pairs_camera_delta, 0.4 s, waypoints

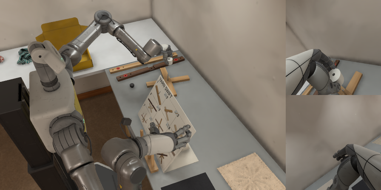R 92 109 853, 29 -30 91, 96 16 -25, 104, tips 9 -10 133, 25 112 135, 7 113 135, -11 113 131. L 161 -220 1541, 30 60 74, -31 79 -52, 35, tips 14 -24 134, 25 -75 136, 7 -75 136, -11 -68 131. Base. Camera 1125, -6 -72 -69

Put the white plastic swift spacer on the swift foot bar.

R: position x=-1 y=+0 z=+0 rotation rx=-0.1 ry=-0.1 rz=+0.1 | L: position x=+4 y=+45 z=+84 rotation rx=+0.3 ry=+0.4 rz=+0.3 grip=-15 thumb thumb_x=-1 thumb_y=-10 thumb_z=-2 index index_x=-1 index_y=+7 index_z=-2 middle middle_x=+0 middle_y=+2 middle_z=-1 ring ring_x=+0 ring_y=+0 ring_z=+0 | base forward=+0 left=+0 turn_left=+0.1
